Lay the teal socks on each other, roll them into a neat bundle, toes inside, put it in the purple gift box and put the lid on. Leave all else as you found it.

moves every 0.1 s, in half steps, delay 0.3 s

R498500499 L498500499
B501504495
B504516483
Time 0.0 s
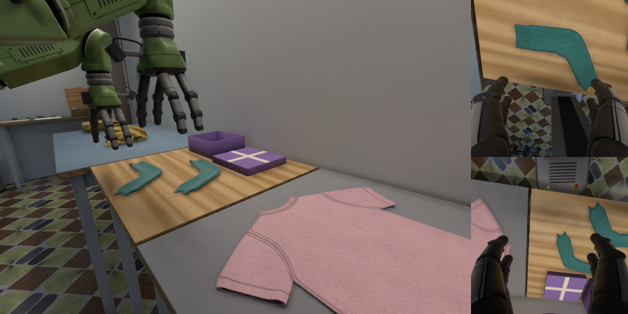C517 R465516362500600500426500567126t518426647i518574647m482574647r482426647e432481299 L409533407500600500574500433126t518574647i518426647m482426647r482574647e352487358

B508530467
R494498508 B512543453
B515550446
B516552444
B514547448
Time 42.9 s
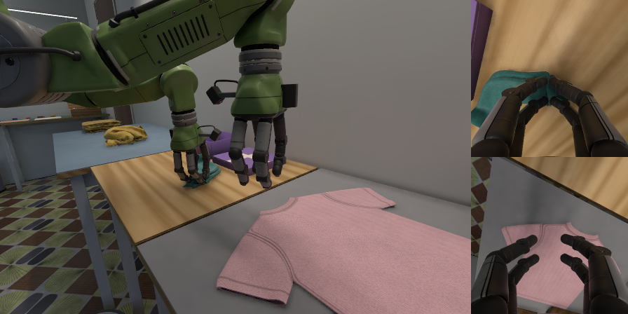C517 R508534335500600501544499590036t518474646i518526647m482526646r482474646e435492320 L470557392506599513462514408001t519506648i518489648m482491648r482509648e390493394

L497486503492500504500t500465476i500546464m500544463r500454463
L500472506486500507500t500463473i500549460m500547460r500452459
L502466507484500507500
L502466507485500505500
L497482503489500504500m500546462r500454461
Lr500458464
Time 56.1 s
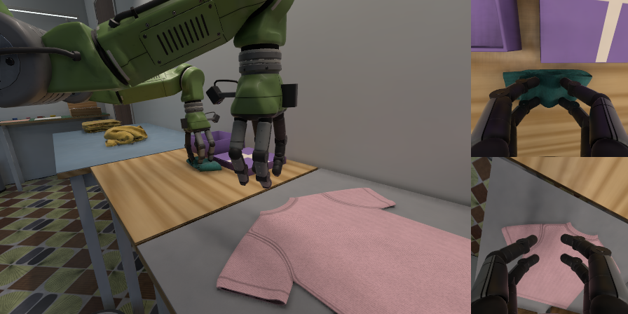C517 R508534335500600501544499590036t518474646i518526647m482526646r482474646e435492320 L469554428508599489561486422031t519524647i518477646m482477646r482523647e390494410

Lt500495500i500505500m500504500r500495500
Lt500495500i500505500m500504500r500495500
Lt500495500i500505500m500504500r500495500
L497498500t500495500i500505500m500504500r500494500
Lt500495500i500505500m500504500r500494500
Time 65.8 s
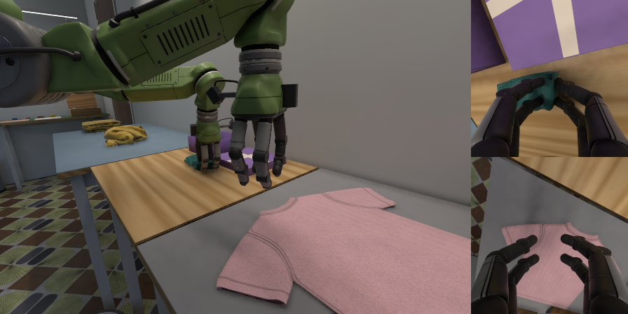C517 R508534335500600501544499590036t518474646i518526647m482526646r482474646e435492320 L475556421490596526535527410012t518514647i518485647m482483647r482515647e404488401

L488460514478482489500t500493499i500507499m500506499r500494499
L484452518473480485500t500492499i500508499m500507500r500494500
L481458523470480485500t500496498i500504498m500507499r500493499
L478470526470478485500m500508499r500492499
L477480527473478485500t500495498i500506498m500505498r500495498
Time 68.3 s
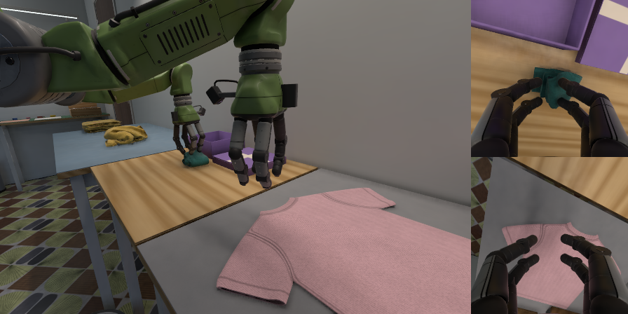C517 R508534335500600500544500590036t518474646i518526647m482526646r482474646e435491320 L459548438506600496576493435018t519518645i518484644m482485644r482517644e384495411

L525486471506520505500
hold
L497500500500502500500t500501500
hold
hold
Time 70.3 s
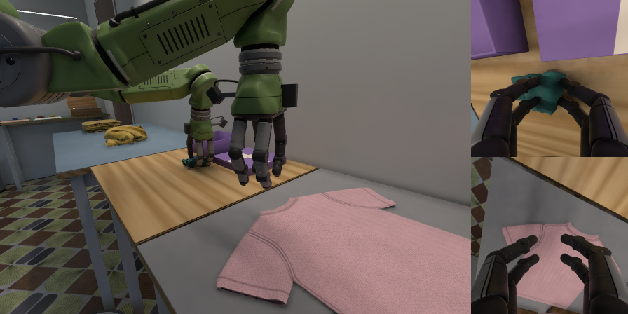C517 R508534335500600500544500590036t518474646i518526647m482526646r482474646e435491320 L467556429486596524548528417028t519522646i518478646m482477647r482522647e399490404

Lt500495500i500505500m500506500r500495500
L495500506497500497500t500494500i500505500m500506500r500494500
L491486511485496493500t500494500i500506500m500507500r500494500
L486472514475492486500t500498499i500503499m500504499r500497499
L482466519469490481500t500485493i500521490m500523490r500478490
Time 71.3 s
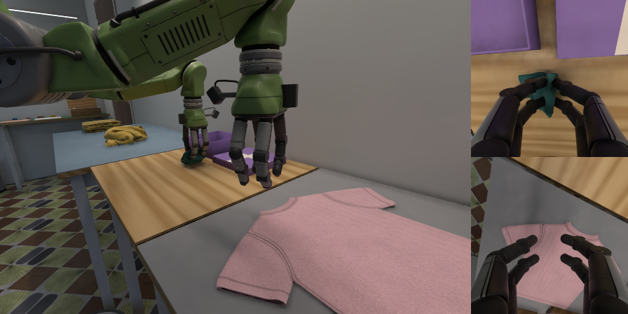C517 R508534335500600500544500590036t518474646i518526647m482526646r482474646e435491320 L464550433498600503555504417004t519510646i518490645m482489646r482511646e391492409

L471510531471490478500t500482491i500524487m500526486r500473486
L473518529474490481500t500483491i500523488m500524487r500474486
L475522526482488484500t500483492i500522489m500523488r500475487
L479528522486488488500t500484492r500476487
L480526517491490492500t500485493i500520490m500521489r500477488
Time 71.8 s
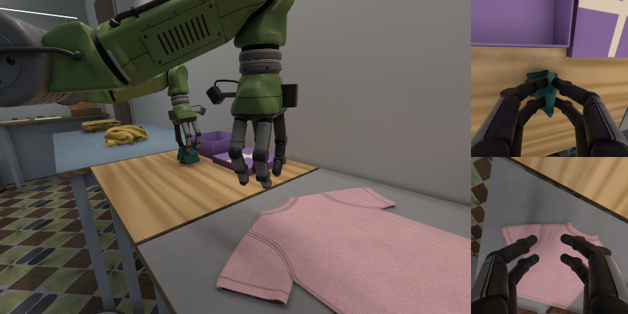C517 R508534335500600500544500590036t518474646i518526647m482526646r482474646e435491320 L458549440518596477560471425003t519510646i518491645m482490646r482511646e381496414

L485514511500494500500t500492496i500511495m500512494r500486493
L491504508508498506500t500505499i500496500m500497499r500501498
L492502506511500509500t500513500i500486501m500487501r500511500
L492502506511500509500t500513500i500484501m500485501r500512500
L493500505512500510500t500511501i500486502m500486502r500511501
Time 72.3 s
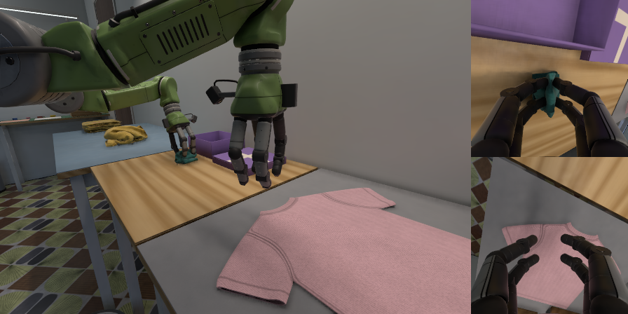C517 R508534335500600500544500590036t518474646i518526647m482526646r482474646e435491320 L453554445529591469563458435003t519511646i518491645m482490645r482512647e376501415

L492498504511500512500t499507501i500494501m500494501r500507500
L492496504511500512500m500499500r500504500
L493492505512500510500t500500499i500503499m500503499r500499499
L495484503515500513500t500491498i500512497m500512497r500487497
L497472503517502517500t500483495i500522493m500522493r500476493
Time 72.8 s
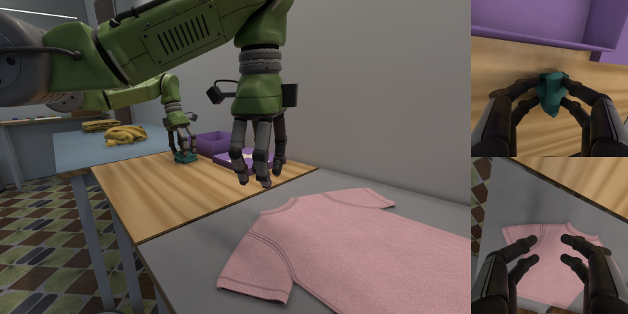C517 R508534335500600500544500590036t518474646i518526647m482526646r482474646e435491320 L451554447521595478566470431035t519526647i518475647m482475647r482526647e377500414

L503460497519504518500t500477492i500529487m500530487r500468487
L509450489520504517500t500484494i500521490m500522490r500477490
L519442477517510514500t500502500i500500499m500503498r500496498
L525444471511514509500t500523504i500475505m500477504r500522504
L517464480505510504500t500536504i500458505m500461504r500538504
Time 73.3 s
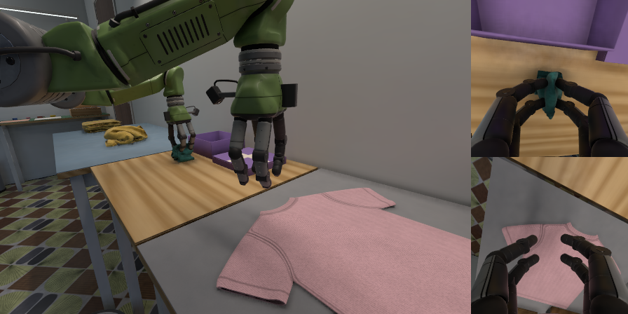C517 R508534335500600500544500590036t518474646i518526647m482526646r482474646e435491320 L450549448508599492568488427005t518513643i518493641m482490643r482512642e380497413

L504488493500504503500t500533503i500459504m500459503r500540503
Lt500518500i500475500m500475500r500524500
L497500500i500490499m500491499r500509499
Lr500501500
hold
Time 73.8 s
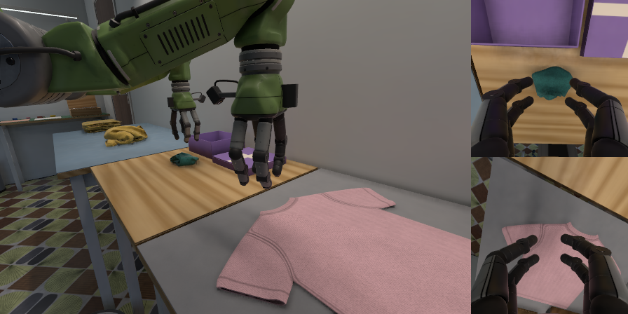C517 R508534335500600500544500590036t518474646i518526647m482526646r482474646e435491320 L454539444500600500563500422070t518545647i518459647m482458647r482542647e385492412

hold
hold
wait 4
L495528490500504500500t500501500m500499500r500501500
L493558484500508500500t500507500i500494500m500494500r500507500
L493566484500508500500t500508500i500493500m500493500
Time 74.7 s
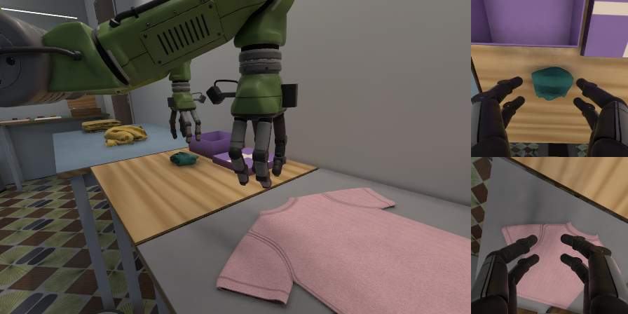C517 R508534335500600500544500590036t518474646i518526647m482526646r482474646e435491320 L454539444500600500563500422085t518550647i518449646m482449646r482551647e386491412

L496558489501506498500r500506500
L497552495
L497544497
L497526500
hold
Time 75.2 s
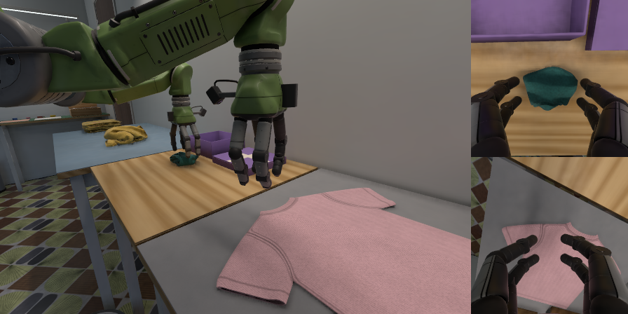C517 R508534335500600500544500590036t518474646i518526647m482526646r482474646e435491320 L454552441499600500558500419098t518558647i518443646m482443647r482557647e383496410

hold
Lt500495500i500504500m500503500r500498500
Lt500489500i500509500m500509500r500492500
Lt500487500i500513500m500512500r500489500
Li500513500m500512500r500488500
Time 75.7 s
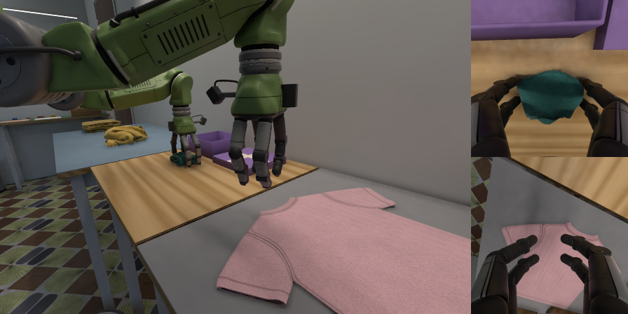C517 R508534335500600500544500590036t518474646i518526647m482526646r482474646e435491320 L453558441500600500558500419100t518558647i518443646m482443647r482558647e382498410

Li500513500m500512500r500488500
Lt500497500i500513500m500512500r500488500
Lt500496500i500512500m500512500r500488500
Lt500494500i500512500m500512500r500488500
Lt500491500i500512500m500512500r500488500
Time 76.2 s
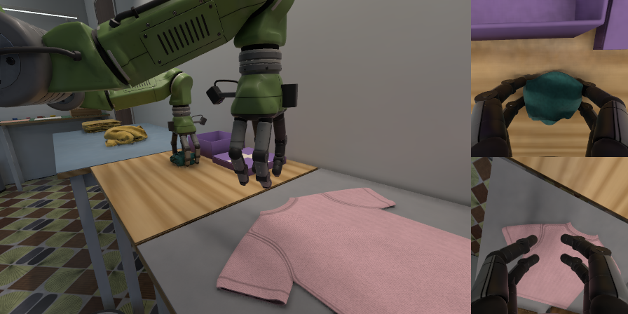C517 R508534335500600500544500590036t518474646i518526647m482526646r482474646e435491320 L453558441500600500558500419071t518545647i518458646m482456646r482545647e382498410

Lt500488500i500505500m500510500r500489500
Lt500488500i500504500m500505500r500494500
Lt500488500i500503500m500504500r500495500
Lt500487497i500521494m500520494r500480494
Lt500476490i500539482m500539482r500461482
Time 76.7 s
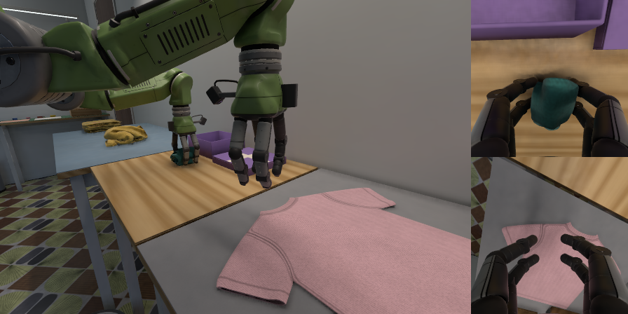C517 R508534335500600500544500590036t518474646i518526647m482526646r482474646e435491320 L453558441500600500558500419044t518535647i518474646m482473647r482528647e382498410

Lt500473487i500543477m500543476r500457476
Lt500484493i500523489m500528486r500472486
Lt500495499i500505500m500519493r500480492
Lt500501502i500497504m500511498r500488497
Lt500507504i500489507m500502502r500497501
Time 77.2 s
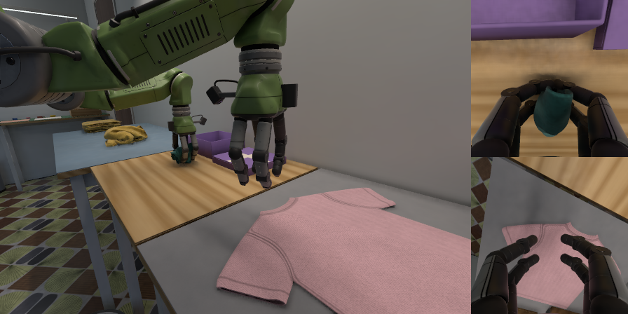C517 R508534335500600500544500590036t518474646i518526647m482526646r482474646e435491320 L453558441500600500558500419000t518511641i518502637m482489643r482512643e382498410

Lt500508504i500487507m500499502r500500502
Lm500500501r500499501
Lt500502501i500495502m500502500
Lr500496499
hold
L498494499
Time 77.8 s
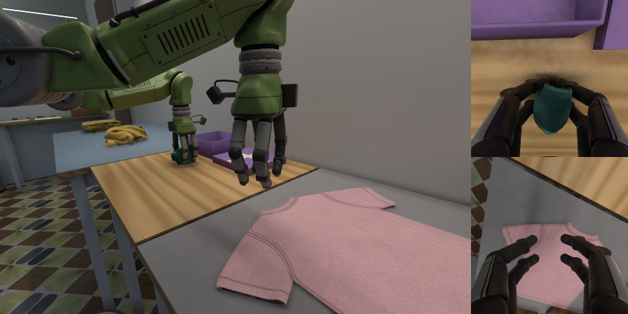C517 R508534335500600500544500590036t518474646i518526647m482526646r482474646e435491320 L453558441500600500558500419013t518519647i518490646m482486647r482515647e382498410

L497466500m500503499
L499434502
L502420504
L504424508
L515432526
L526444543
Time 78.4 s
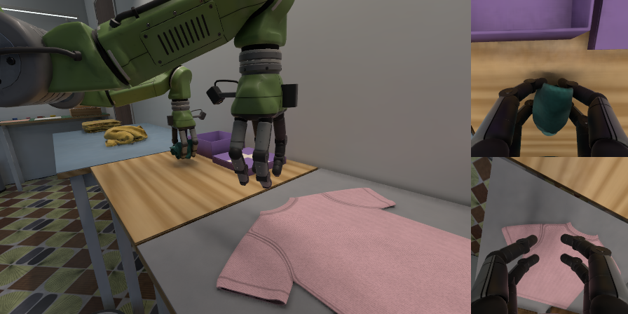C517 R508534335500600500544500590036t518474646i518526647m482526646r482474646e435491320 L453551441500600500558500419015t518520647i518489646m482486647r482514647e383497410

L536458559
L544472572
L546486579
L544498582
L541506585
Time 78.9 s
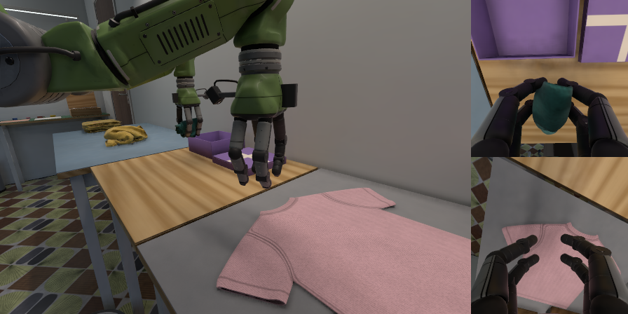C517 R508534335500600500544500590036t518474646i518526647m482526646r482474646e435491320 L459535450500600500558500419015t518520647i518489646m482486647r482514647e391488416

L539508581
L524504549
L507500516
hold
hold
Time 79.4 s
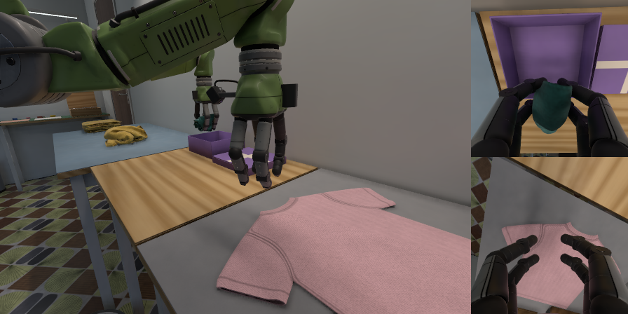C517 R508534335500600500544500590036t518474646i518526647m482526646r482474646e435491320 L471535471499600499558500419015t518520647i518489646m482486647r482514647e406477430

hold
hold
L500502500
hold
hold
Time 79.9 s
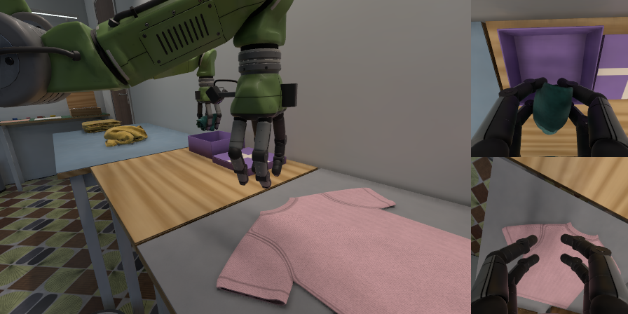C517 R508534335500600500544500590036t518474646i518526647m482526646r482474646e435491320 L472535473500600500558500419015t518520647i518489646m482486647r482514647e407477431

L497498497
hold
hold
L509530505500496500500
L518560510500494500500
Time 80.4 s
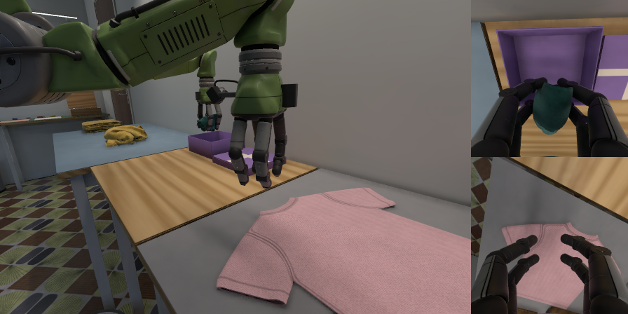C517 R508534335500600500544500590036t518474646i518526647m482526646r482474646e435491320 L472535473500600500558500419015t518520647i518489646m482486647r482514647e407477431

L516570509
L508566506501498498500
L502562501
L497556497500498497500r500498499
L496534499t500507501i500491502m500493501r500507501
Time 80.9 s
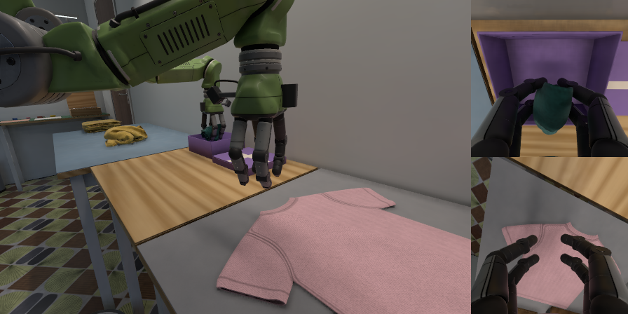C517 R508534335500600500544500590036t518474646i518526647m482526646r482474646e435491320 L476547475499600500560500420015t518520647i518489646m482486647r482514647e410476433

Lt500521501i500474502m500476501r500524501
Lt500529500i500463501m500466500r500534500
Lt500523499i500469499m500467498r500532498
Lm500474497r500525497
Li500491498m500488498r500510498
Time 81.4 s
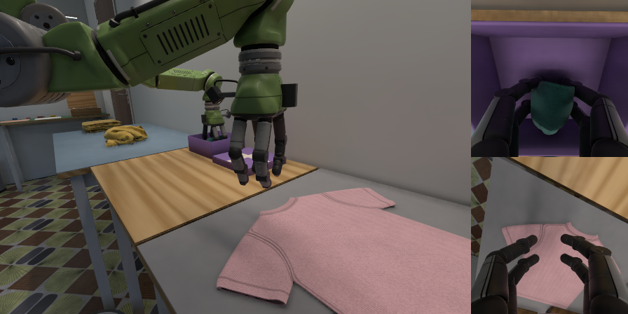C517 R508534335500600500544500590036t518474646i518526647m482526646r482474646e435491320 L476557475500600500561500421042t518532648i518475648m482474648r482526648e412477435

Li500497499m500498500r500501500
Lm500503501
Lm500504501
Lr500498500
Lr500499500
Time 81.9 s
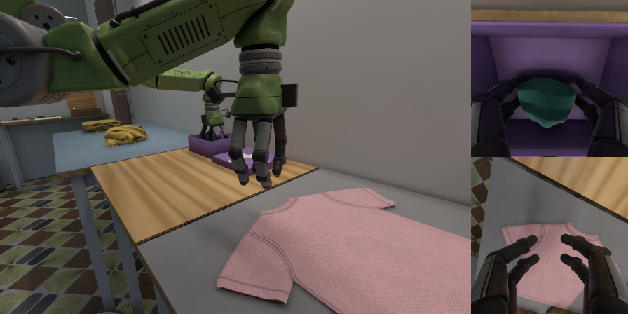C517 R508534335500600500544500590036t518474646i518526647m482526646r482474646e435491320 L476557475500600500561500421084t518550647i518450646m482446646r482553646e412477434

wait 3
L497496497
hold
hold
L496498499
hold
hold
L497496500t500506500i500494500m500494500r500506500
L497492497t500510500i500490500m500491500r500509500
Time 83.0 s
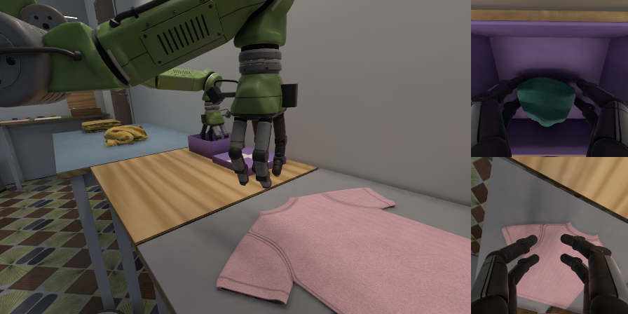C517 R508534335500600500544500590036t518474646i518526647m482526646r482474646e435491320 L475556475500600500561500421084t518550647i518450646m482449647r482551646e411478434

L497484497
L497476497i500495500r500505500
L497456500
L496442499t500499500i500501500r500499500
L497434500500494500500t500505500i500495500m500495500r500505500
L496440499499488502500t500511500i500490500m500489500r500510500
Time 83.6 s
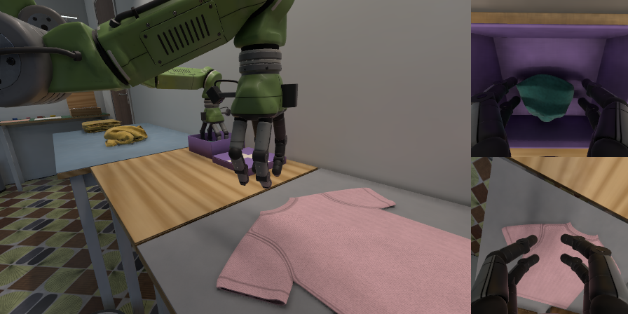C517 R508534335500600500544500590036t518474646i518526647m482526646r482474646e435491320 L476554475500600500561500421103t518560647i518441646m482441647r482559647e411478434

L493456499499480502500t500510501i500486500m500486500r500514500
L492474501500472500500t500509500
L489490501500468500500
L487494500499464502500
L488496498499462502500
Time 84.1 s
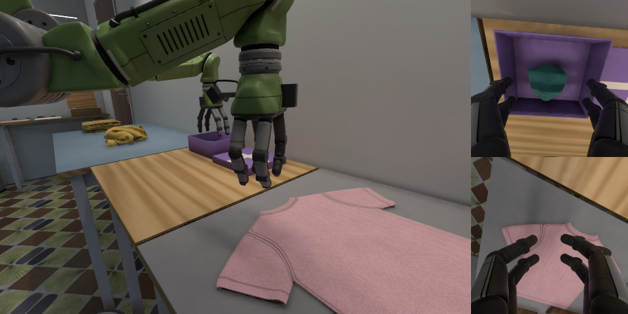C517 R508534335500600500544500590036t518474646i518526647m482526646r482474646e435491320 L475539475501600500568500426122t518569647i518431647m482430647r482569647e409476433

L488498498500462500500
L487500500500464500500
L487498500500464500500
L489496501500464500500
L490498499500462500500
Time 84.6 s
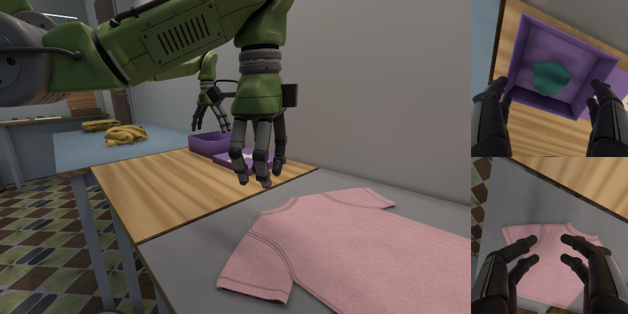C517 R508534335500600500544500590036t518474646i518526647m482526646r482474646e435491320 L472538475500600500588500452126t518574647i518426646m482426647r482574647e407478433

L487498500500464500500
L487498500500464500500
L489496501500464500500
L488498498499464502500
L487498500500462500500
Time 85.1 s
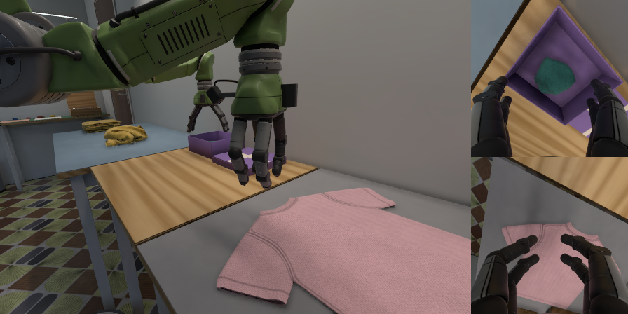C517 R508534335500600500544500590036t518474646i518526647m482526646r482474646e435491320 L470538475500600500599500485126t518574647i518426646m482426647r482574647e405480432

L487498500500462500500
L489498501500464500500
L490498499500464500500
L488498498500464500500
L488498498500462500500
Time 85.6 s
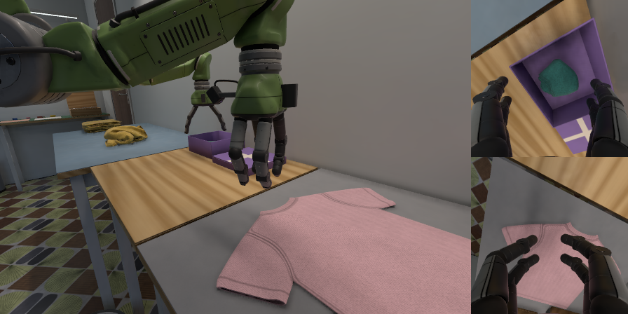C517 R508534335500600500544500590036t518474646i518526647m482526646r482474646e435491320 L467537475500600500598500520126t518574647i518426646m482426647r482574647e403483432

L489498501500462500500
L489496501499464502500
L487496500499464502500
L488498498500464500500
L488498498500464500500
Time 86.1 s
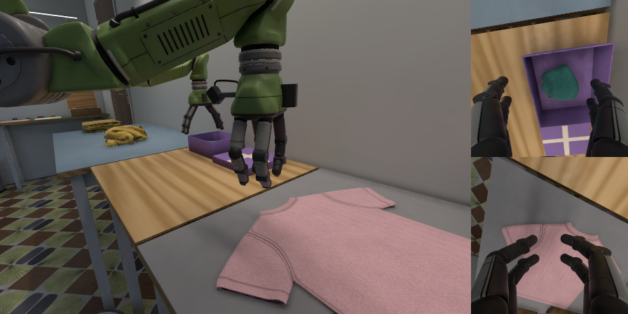C517 R508534335500600500544500590036t518474646i518526647m482526646r482474646e435491320 L465537476500600500586499552126t518574647i518426646m482426647r482574647e402484431

L487498500500462500500
L489498501500462500500
L490498499500466500500
L493498499500480500500
hold
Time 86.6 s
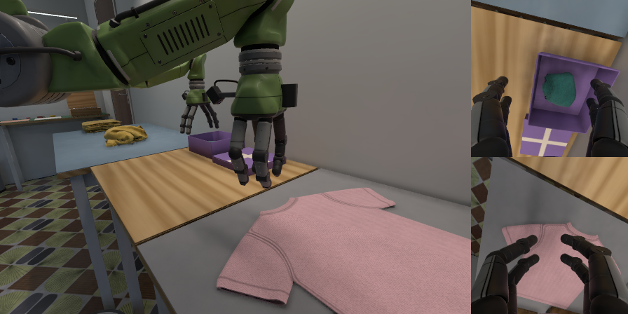C517 R508534335500600500544500590036t518474646i518526647m482526646r482474646e435491320 L462537476500600500563500578126t518574647i518426646m482426647r482574647e400486431

hold
hold
L497498500500500500500 B500500496
B500500484
L498498499 B500500468
B500500452
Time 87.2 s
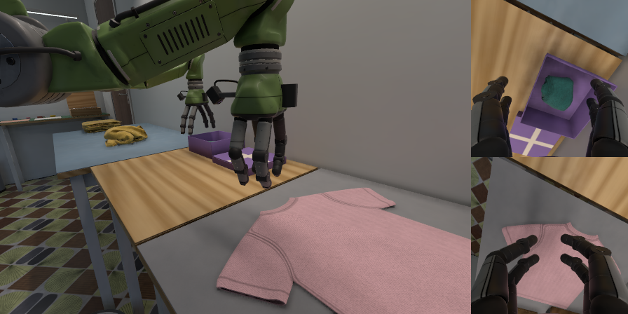C517 R508534335500600500544500590036t518474646i518526647m482526646r482474646e435491320 L461537476500600500550500587126t518574647i518426646m482426647r482574647e399487431

B500500440
B500500433
B500500431
B500500434
B500500442
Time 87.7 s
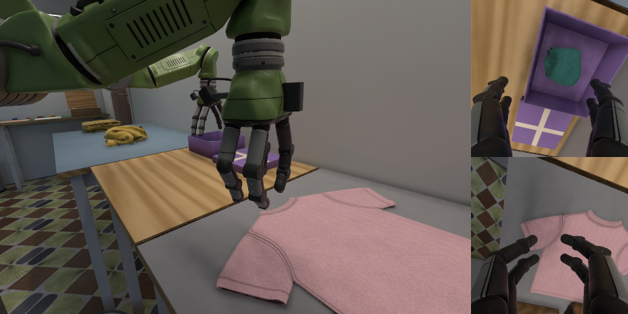C517 R505534316500600500555500583036t518474646i518526647m482526646r482474646e431491311 L477537462500600500561500579126t518574647i518426646m482426647r482574647e410487425

B500500455
B500500470
hold
hold
hold
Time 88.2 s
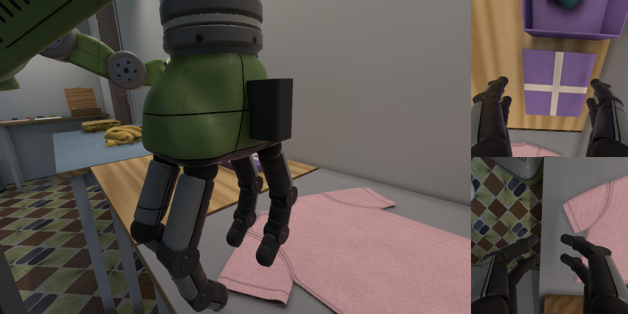C517 R495534286500600500573500569036t518474646i518526647m482526646r482474646e422491297 L500537434500600500577500564126t518574647i518426646m482426647r482574647e427487413

Lt500502499i500499499m500499499r500502499 B500500499
Lt500509495i500491496m500491495r500509496
Lt500519488i500481489m500481489r500519489
Lt500523483i500475484m500475484r500524484
Lt500519485i500480486m500479486r500520486
